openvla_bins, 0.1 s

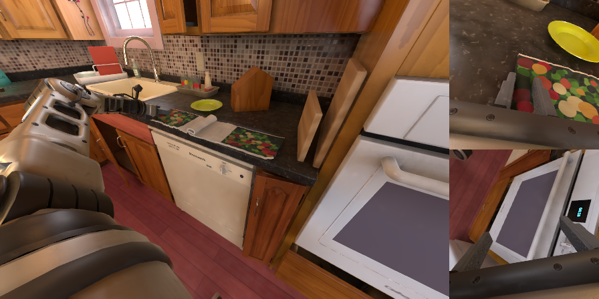R 590 178 -90, -27 18 95, -18 -97 14, 110. L -307 -191 765, 46 -9 88, 87 23 -43, 28. Head 39 36. Camera 1224, 0 -81 -59

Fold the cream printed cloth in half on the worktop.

128 128 128 128 128 128 255 129 129 127 127 127 129 41 128 128
